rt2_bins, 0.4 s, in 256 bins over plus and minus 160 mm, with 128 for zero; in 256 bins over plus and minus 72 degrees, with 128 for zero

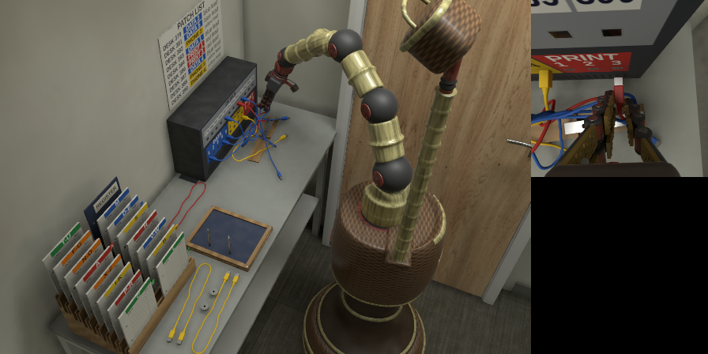R 570 -512 904, 35 -6 -94, -20 -98 -1, 13. Camera 165 1292 2308, 16 -69 -71, -98 -22 0

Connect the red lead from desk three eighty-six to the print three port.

0 132 128 128 128 128 128 255
